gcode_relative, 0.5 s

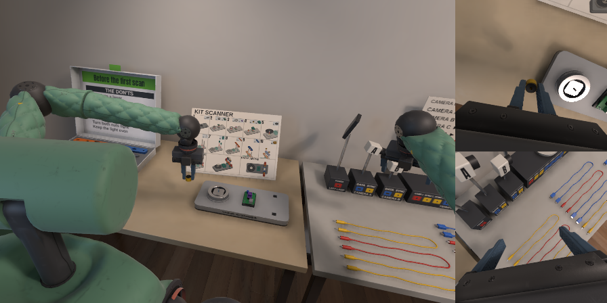R 653 -711 254, 32 -35 -88, -53 -84 14, 110. L 637 18 102, 0 1 -100, 16 -99 -1, 23. Base. Camera -105 -267 679, 85 16 -50, 21 -98 6

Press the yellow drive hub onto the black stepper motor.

T1 G91 G1 X-0.2 Y-0.3 Z-0.1
T2 G91 G1 X9.9 Y-105.0 Z-7.4 A-0.1 B-0.4 C5.2 S15.2
